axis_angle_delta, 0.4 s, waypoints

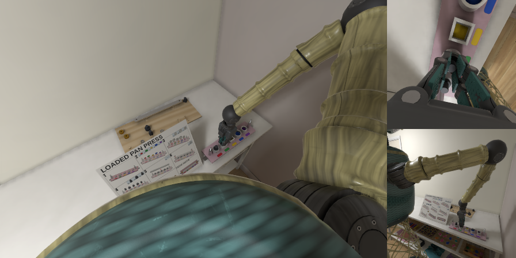R 512 -356 67, 0 0 -100, -96 -29 0, 14. Base. Head -20 54. Camera 119 -26 854, 55 -20 -81, -34 -94 0

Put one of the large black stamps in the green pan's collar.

position: -0.1 0.0 -0.3; rotation: -0.66 -0.75 -0.04 0.1; gripper: 0.4
base: 0.0 0.0 0.0
head: -0.1 -0.1
